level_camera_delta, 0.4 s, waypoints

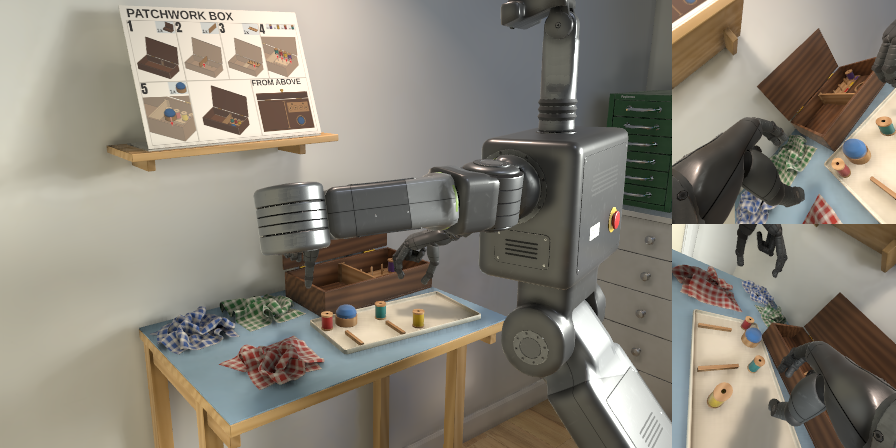R 179 498 1369, -21 98 5, -95 -21 22, 41, tips 15 19 124, 24 75 125, 7 75 125, -10 40 66, -21 39 59. L -74 432 1242, -6 94 33, 18 34 -92, 73, tips 15 -2 125, 24 -90 126, 6 -91 125, -10 -40 66, -21 -39 60. Base. Camera 604, 0 26 97, 100 2 0

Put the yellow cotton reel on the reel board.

R508540432501482505499t500500500i500500500m500500499l500500500 L500500500500500500501t500500500i500500500m500500500r500500500l500500500
